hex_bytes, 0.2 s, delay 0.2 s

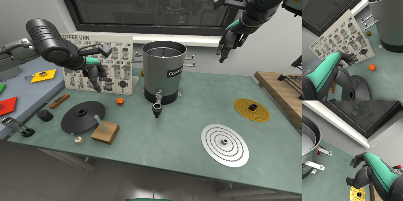R 274 186 419, 2 100 5, 32 -6 95, 40, tips 15 19 124, 23 74 125, 6 74 125, -10 40 66, -21 40 59. L -207 267 353, -2 100 3, 9 3 -100, 54, tips 15 -12 124, 24 -81 125, 6 -81 125, -10 -40 66, -21 -39 60. Base. Head 2 30. Camera 1170, -1 72 69, 100 1 0

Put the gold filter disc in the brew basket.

62180B9728197F9827946800800800800800800800800800800800800800800800800800800800800800709800800800800800800800800800800800800800800800800800800800800
